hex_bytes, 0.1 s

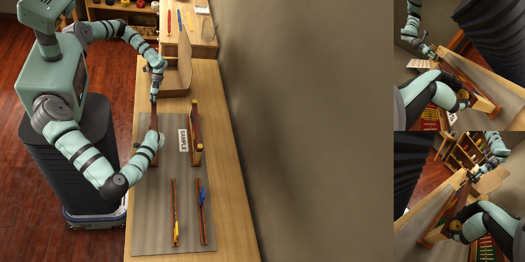R -57 1076 735, -1 100 -1, 4 1 100, 19, tips 12 24 104, 20 56 105, 5 57 105. L -86 1077 1044, 0 100 0, 2 0 100, 19, tips 13 -24 104, 21 -55 105, 5 -57 105. Base. Camera 2058, 11 78 62, 99 -14 0

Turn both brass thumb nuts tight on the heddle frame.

8008008007FB803A8DF318008008008008008008008008008008008008027F6A92F3C8008008008037F1805800800800800800800
